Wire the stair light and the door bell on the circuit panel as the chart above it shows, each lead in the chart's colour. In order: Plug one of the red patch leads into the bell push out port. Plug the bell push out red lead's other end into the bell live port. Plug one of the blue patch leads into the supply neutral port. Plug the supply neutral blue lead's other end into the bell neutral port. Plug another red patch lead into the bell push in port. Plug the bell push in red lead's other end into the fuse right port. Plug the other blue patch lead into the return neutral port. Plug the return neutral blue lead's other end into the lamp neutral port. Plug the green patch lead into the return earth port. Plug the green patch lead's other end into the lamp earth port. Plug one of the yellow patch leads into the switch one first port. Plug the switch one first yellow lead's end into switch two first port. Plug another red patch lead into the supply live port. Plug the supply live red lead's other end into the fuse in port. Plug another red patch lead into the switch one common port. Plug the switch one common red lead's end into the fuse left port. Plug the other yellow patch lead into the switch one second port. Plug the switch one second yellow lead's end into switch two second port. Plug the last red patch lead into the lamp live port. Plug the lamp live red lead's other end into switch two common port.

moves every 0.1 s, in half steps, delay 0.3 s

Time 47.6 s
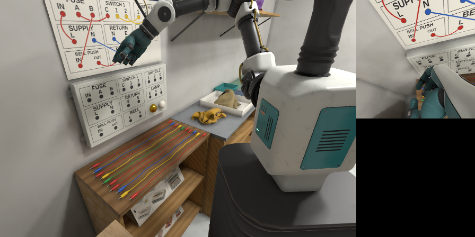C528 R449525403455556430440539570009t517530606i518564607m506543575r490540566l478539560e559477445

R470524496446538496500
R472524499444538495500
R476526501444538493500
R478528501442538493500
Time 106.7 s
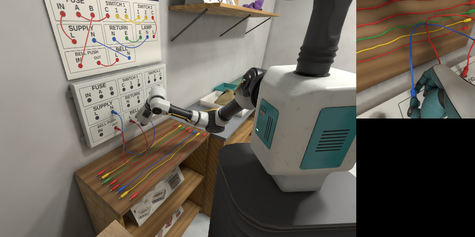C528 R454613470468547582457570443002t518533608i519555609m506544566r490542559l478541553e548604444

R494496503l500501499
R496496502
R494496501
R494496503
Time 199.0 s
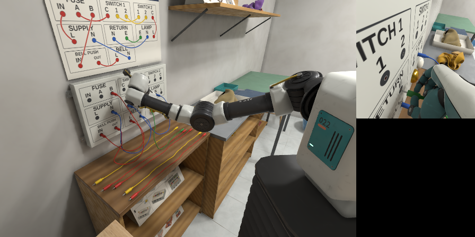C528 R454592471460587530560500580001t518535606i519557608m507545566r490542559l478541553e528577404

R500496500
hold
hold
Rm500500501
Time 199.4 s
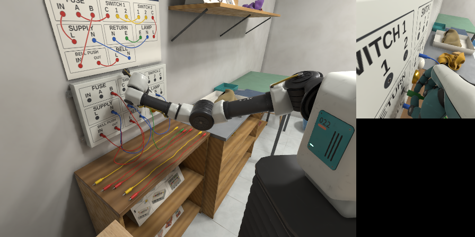C528 R453592471460587530560500580001t518535606i519557608m507545566r490542559l478541553e527575404

Rt501504498
Rt501505498i501495498m500500499r500501499
R500496498t501509495i501492495
R500496500498498498500t502515492i503486492
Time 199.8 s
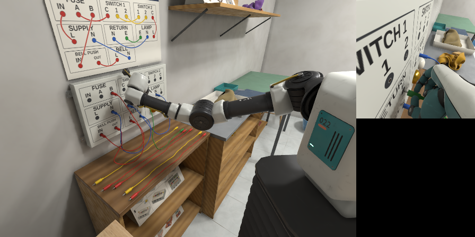C528 R453592471460587530560500580001t517535606i519557608m507544566r490542559l478541553e527575404

R498494500498496498500t503519489i504483488m500500499r500500499l500501499
R496494502m500500498r500500498
R496496504t503519488i504482487r500501498l500501498
R493496505
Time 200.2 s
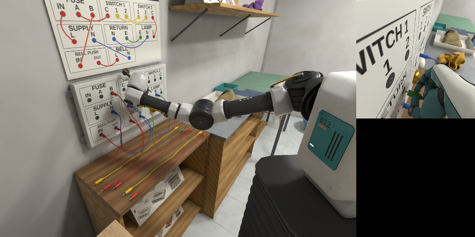C528 R453592472461587529560500580001t517535606i518557608m507544565r490542558l478541553e527574404

R494496503
R494494503
R491496505
R491496505
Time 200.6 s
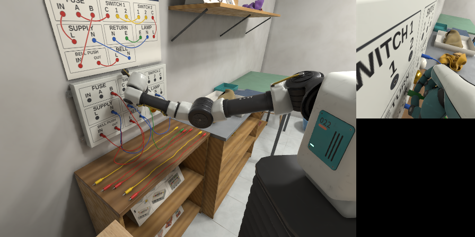C528 R452592472461587529559500581000t517535606i519557609m507544563r490543556l478542551e526573405

R491496505
hold
hold
hold
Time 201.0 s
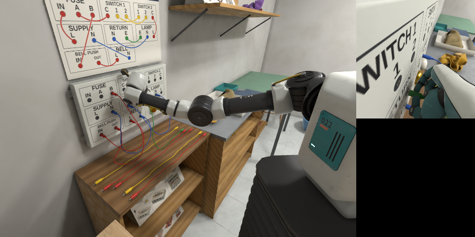C528 R451592473461587529559500581000t515536606i518557609m507544563r490543556l478542551e525571404

hold
hold
hold
hold
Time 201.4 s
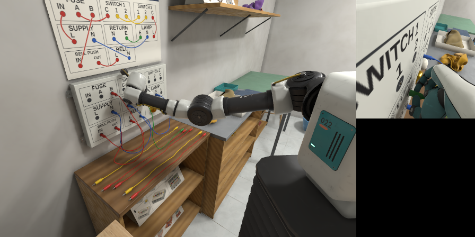C528 R450592473461587529559500581000t515536606i519557609m507544563r490543556l478542551e525570404

R505494495t503510495i502489494
R511492491t500501500i500499500
Rt500498500i500502500
R511494491t499496500i500504500
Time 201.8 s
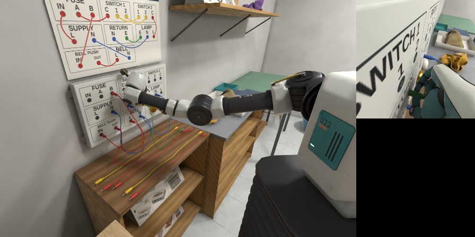C528 R450592473460587529559500581000t516536606i519557609m507544563r490543556l478542551e525570404

R516498488
R522500484i499503500m500500501
R524502483t501500500i500502499m500499505r500500503l500500503
R524502483i500501499m500500506r500498506l500499504
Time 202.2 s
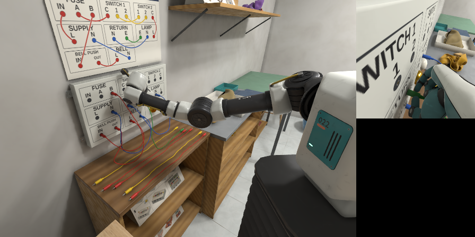C528 R451591472460587529559500581004t516533606i518560609m507544563r490543556l478542551e526572405

R518500488t502500500m500500506r500499504l501497504
Rm499500506r500498506l501498504
Rr500498504l500500503
Rl500500503
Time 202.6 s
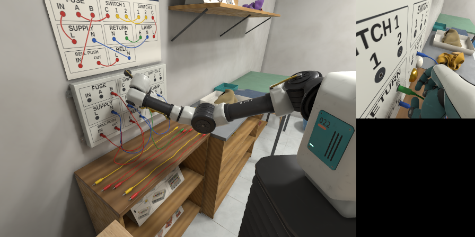C528 R456592469460587529559500581006t516533606i518562608m507544569r490542560l478541554e529579405

Rm500500501r500500502
Rt500505501i500495500m500500501l501499502
hold
Rt500504500i500495500
Ri501494500
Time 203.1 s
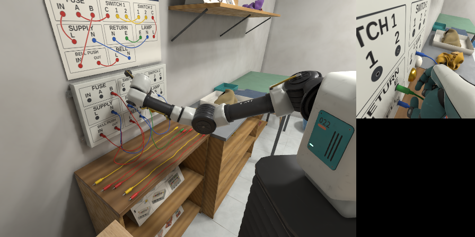C528 R456593469460587529559500581006t517532606i518562608m506544573r490540565l478539558e530580405

hold
Rt500496500i501494499
Ri501495499
Rt500500499i500498498
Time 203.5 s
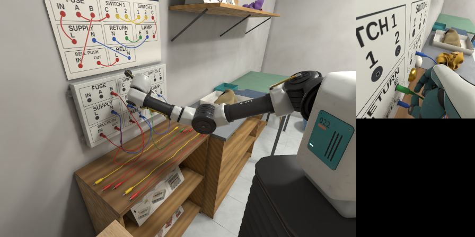C528 R456593469460587529559500581000t517537607i518557608m506543574r490540566l479539560e530580405

Rt500505498i500497498m500500498r500500498l500501498
Rm500500497r500500497l501500497
R500496498m500500497
R496496502m500500497r500500497l501500498
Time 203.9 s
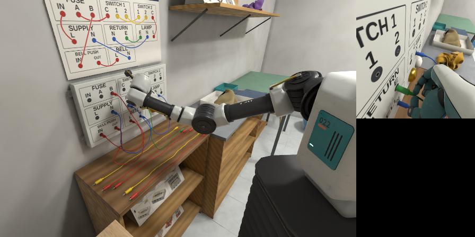C528 R456593469460587529559500581000t517534606i520552608m506543574r490540566l479539560e530580405

R494496503i501497499m500500497r500500497l500500498
R491496505t501504499m500500497l500500498
R489496507i501496498m500500497r500500497l500500498
R487496509t502505498i500495497m500500497l500501498
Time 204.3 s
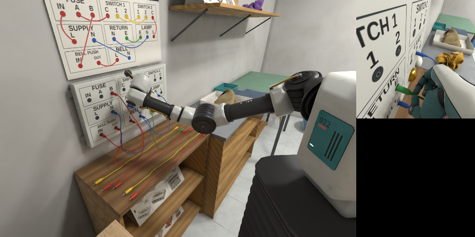C528 R456593469461587529559500581000t517537606i519551607m506544571r490540563l479539557e529579405

R489496507t503506498i501494497m500500497r500501497l500501498
Rt504507498i501493496m500500497l500501498
Ri502492496r500501498
Rt504507498i501492495m500501498l500501499
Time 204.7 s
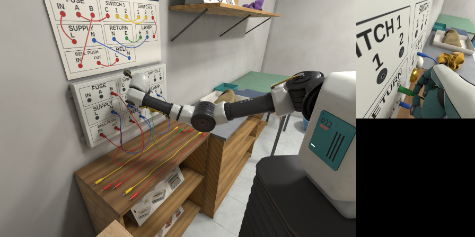C528 R455592470461587529559500581000t514537605i519552608m506544566r490540559l479540554e528576405

Rr499501499l500501499
hold
hold
Rr500501499
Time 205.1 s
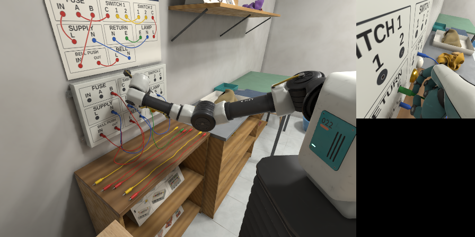C528 R455593470461587529559500581000t514538605i522553609m506544564r490541557l478541552e528577405

R496498502
R504496496t505502499i501498497m500500502r500500502l500500501
R513494491t504495502i499507499m500499504r500498506l501498505
R516490488t504492502i499512500m500499510l501498507
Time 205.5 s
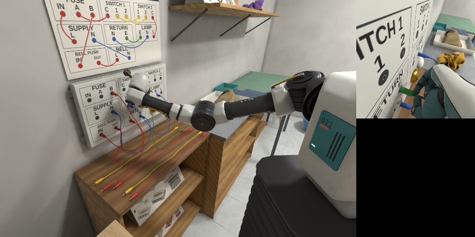C528 R454592471460587529559500581000t513538605i519553608m506545563r490542556l478541551e528576405

R522478484t502492502i498512501r500499507
R532454482500496496500i499507501l500499504
R549442480503488490500t500498500i499502500m500500502r500500502l500500502
R567462480507474479500m500500501r500500501
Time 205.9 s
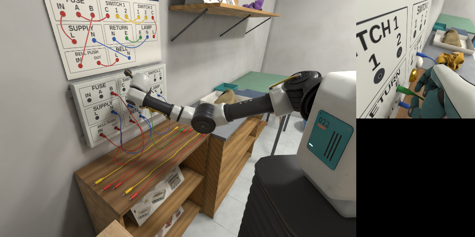C528 R456591469460587529559500581007t517531607i518563608m506543572r490540563l479539558e530580405

R579498483510464467500i500499500m500500501r500500501
R582528488511460461500
R580546489511458461500
R578556491509456461500
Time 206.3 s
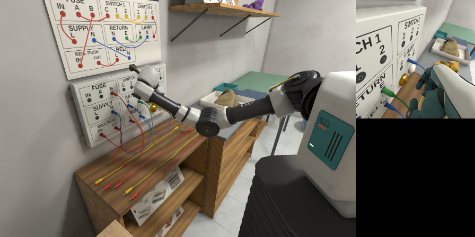C528 R469585465468591527545490589010t517529607i517565608m506543574r490540566l478539559e537588409

R576560491509458461500
R576564491509458461500
R573566493509458461500
R573566495509458461500
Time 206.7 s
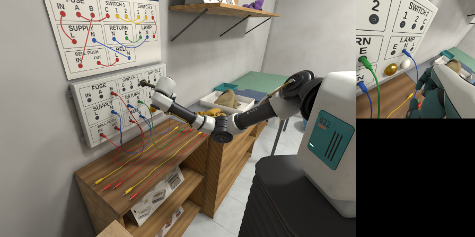C528 R483594464483595526516477596010t517529607i517565608m506543574r490540566l479539560e551598415

R569566496507460461500
R567568496507460461500
R565568498507458461500
R562568501507458459500
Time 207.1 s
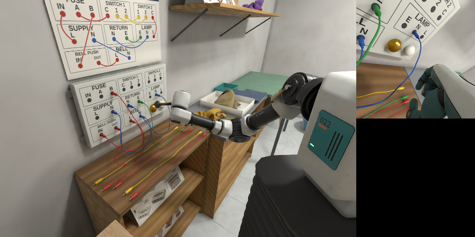C528 R501611463504595530476471593010t517529607i517565608m506543574r490540566l479539560e578605426

R556564507507460461500
R546564516507460461500
R531560528507460461500
R504556551506460463500
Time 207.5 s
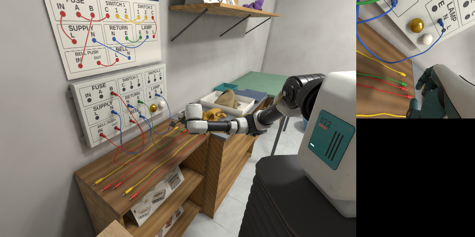C528 R512623463519591538447477581010t517529607i517565608m506543574r490540566l479539560e593602433

R474544569504466468500
R449522576502480480500
R435502569
R439492553
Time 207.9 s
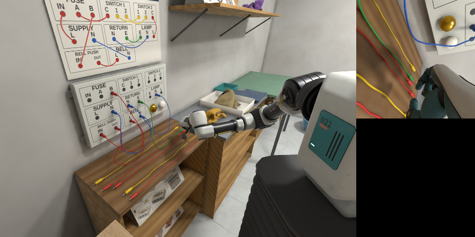C528 R516636474531581549420494560010t517529607i517565608m506543574r490540566l479539560e601596439

R453490537
R476492517
hold
hold
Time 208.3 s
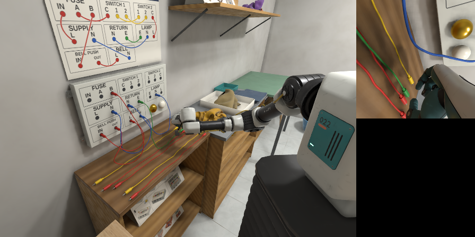C528 R506637485533580550418497558010t517529607i517565608m506543574r490540566l479539560e591599436

R500508498508500497500
R500522500517500490500
R500534498522502484500
R502536500524502483500
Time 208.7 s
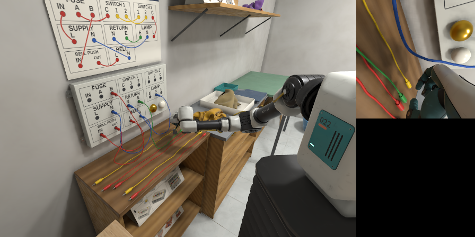C528 R504636487533580551418496558010t517529607i517565608m506543574r490540566l479539560e587600435

R507536507520500488500
R514534516511500493500
R521520525504500496500
R525506531
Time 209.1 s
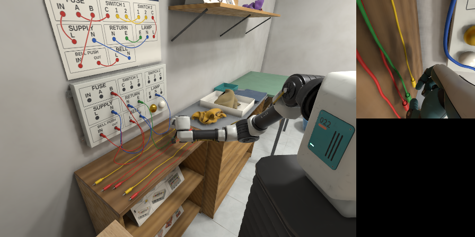C528 R504643488541567561419497558010t517529607i517565608m506543574r490540566l479539560e583607426

R521498529
R516498520
R507498505t501500500
R499500494
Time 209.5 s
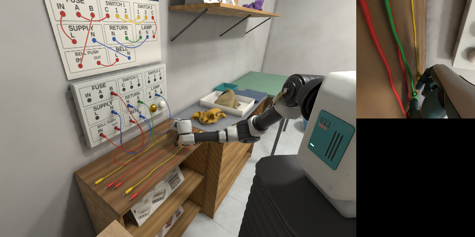C528 R508647493542564564418497558010t517529606i517565608m506543574r490540566l479539560e583607425

R495500491
R497502494
R499502494
hold
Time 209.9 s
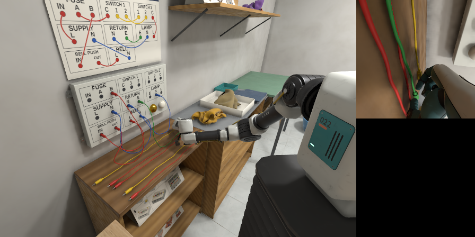C528 R509647494542564564418497558010t517529606i517565608m506543574r490540566l479539560e585606427

hold
Rt503500501
hold
R500490498t504500501
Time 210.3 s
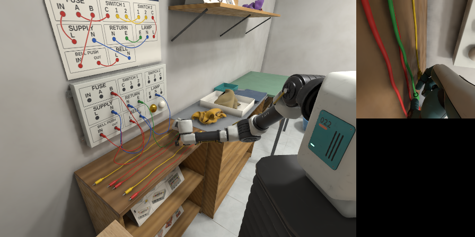C528 R509648494542564564418497558010t516530606i517565608m506543574r490540566l479539560e584607426

R498472498
R506448497
R525430491500500502500t500499500
R548434469497500506500t498500500
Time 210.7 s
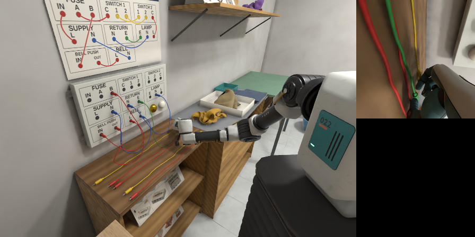C528 R509646494542565564418497558010t519530607i517565608m506543574r490540566l479539560e585606427

R568454438491500507500
R571480408485500510500
R564502389480500512500
R524512416478500512500
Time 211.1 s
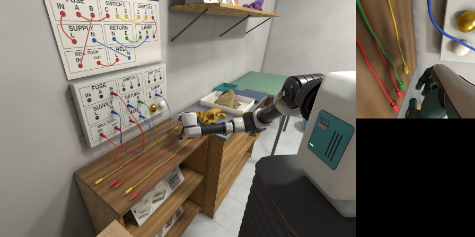C528 R515635490540567563418495557010t518529607i517565608m506543574r490540566l479539560e593600435

R460512479481502510500
R417504534487502507500
R411498558
R429494558
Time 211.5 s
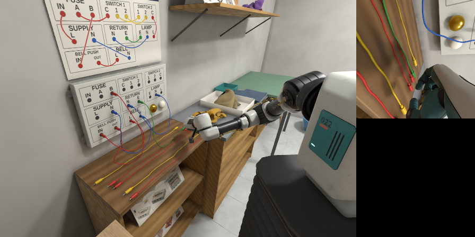C528 R521636473533578553418496557010t518530607i517565608m506543574r490540566l479539560e605594440

R446492548
R466492532
hold
hold
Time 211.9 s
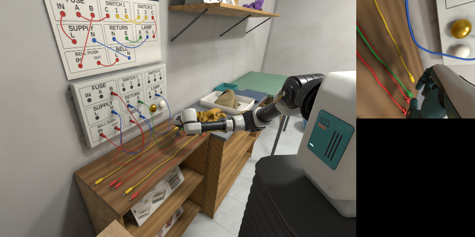C528 R507637484533580550419497558010t518530607i517565608m506543574r490540566l479539560e592599436

hold
R500496498
R500498500
R505512509509500495500
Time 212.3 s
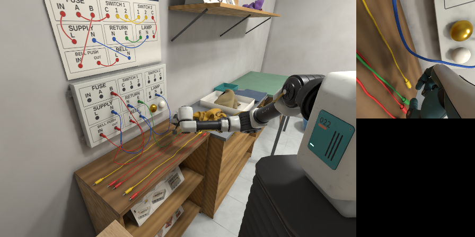C528 R504636487533580551419497558010t518530607i517565608m506543574r490540566l479539560e587600434

R510528515520500488500
R514544520526498483500
R517548524526498481500
R523538531518498488500
R526522537
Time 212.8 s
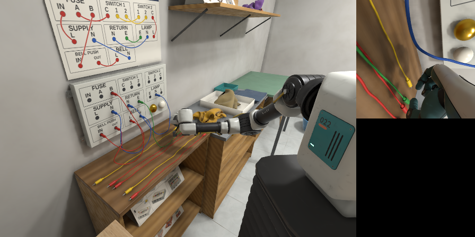C528 R505639489536575555418496558010t518530607i517565608m506543574r490540566l479539560e586602432

R528508536
R523500529
R511498511500500500500
R502500498t500499500
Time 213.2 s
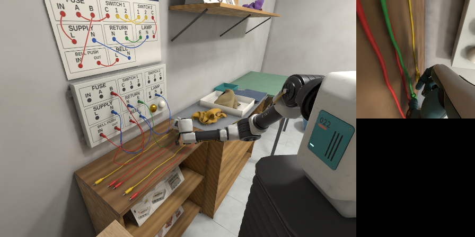C528 R509647495541564565417496556010t518530607i517565608m506543574r490540566l479539560e585606428

R497502494
R497502494t501499500
hold
hold
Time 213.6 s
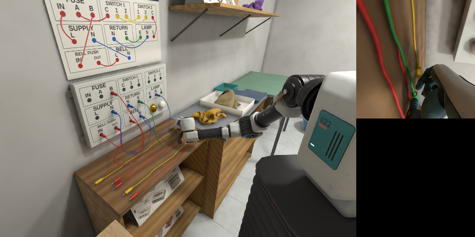C528 R511647499541564564417496556009t517530606i517565608m506543574r490540566l479539560e587604430

Rt503499501
hold
Rt504499501
hold
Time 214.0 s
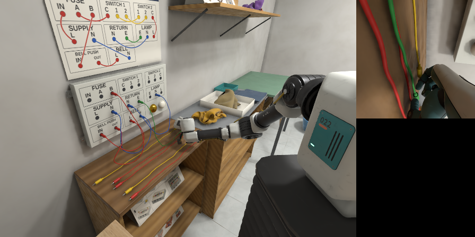C528 R511648499541564565417496556010t516530606i517565608m506543574r490540566l479539560e587605429

hold
Rt504499501
hold
Rt504499501
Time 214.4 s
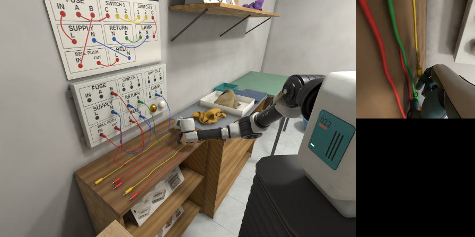C528 R511648499541564565417496556010t516529606i517565608m506543574r490540566l479539560e587604429

Rt505499501
hold
hold
hold
hold
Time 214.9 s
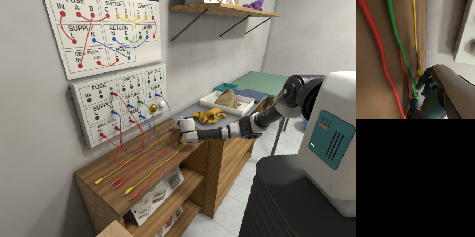C528 R511648499541564565417496556010t517529606i517565608m506543574r490540566l479539560e587604429

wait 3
Rt505500500
hold
R500502496
hold
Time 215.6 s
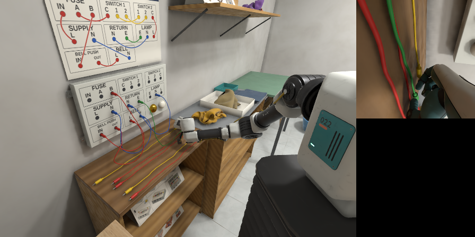C528 R511647499541564565417496556010t517529607i517565608m506543574r490540566l479539560e587604430

hold
hold
hold
hold
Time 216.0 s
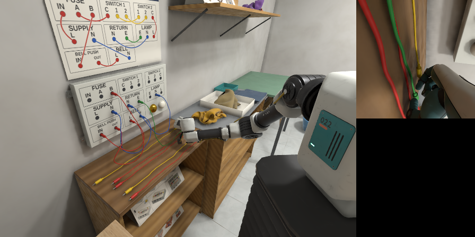C528 R511647499541564565417496556010t517529606i517565608m506543574r490540566l479539560e587604430

hold
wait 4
Rt505499501
hold
hold
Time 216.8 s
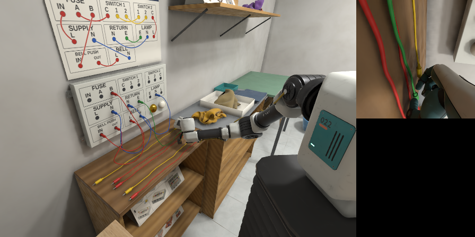C528 R511647499541564565417496556010t517530606i517565608m506543574r490540566l479539560e587604430

R498496498
R498492502
R496494504
R495500505t503500501
R498504504t501500500
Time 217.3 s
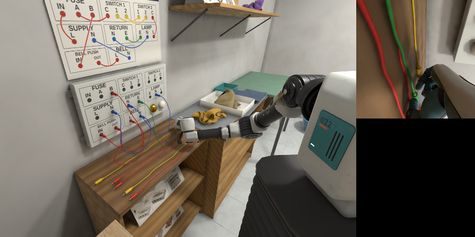C528 R511647499541564565417496556010t519529607i517565608m506543574r490540566l479539560e587604430

R500506502t501501500
R500506500t500501500
hold
hold
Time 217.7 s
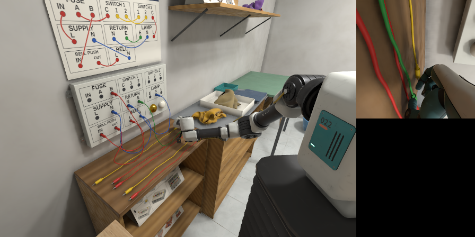C528 R510647500541564565417496556011t519528606i517565608m506543574r490540566l479539560e586604430

hold
Rt500505501i501495500
Rt499505500
Ri500495500
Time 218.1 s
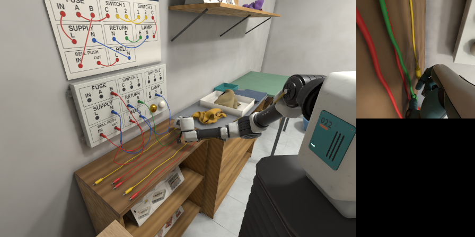C528 R510647500541565565417496556010t519529606i518564608m506543574r490540566l479539560e586604430

Rt500503500i500495500
Ri501495500
Rt501502500i500497500
Rt501503500i500501499
